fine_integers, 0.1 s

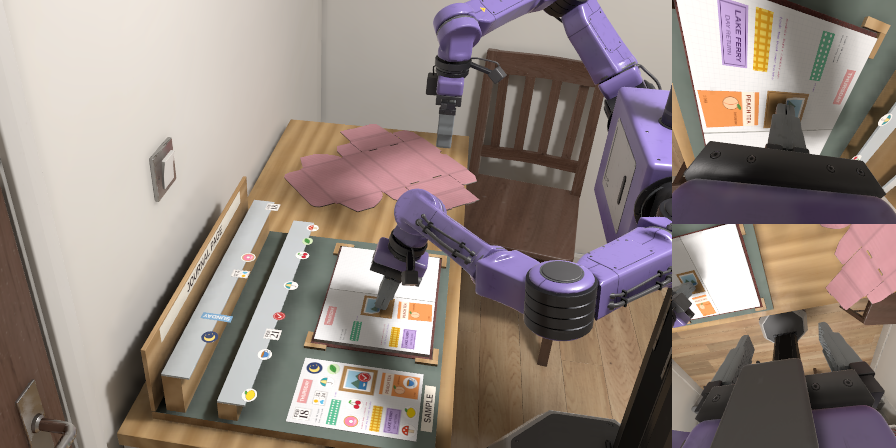R 459 -80 285, 0 0 -100, 0 -100 0, 94. L 539 192 49, 26 1 -96, 96 0 26, 0. Base. Camera 455 1256 919, 14 -82 -55, -98 -18 2
45858,-7996,28518,-31414,26,-11,9400,53917,19239,4917,20824,20850,2905,16,0,0,0

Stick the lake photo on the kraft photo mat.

45885,-7989,28505,-31410,24,-1,9400,54158,19198,4443,22260,22258,120,0,-1,0,0
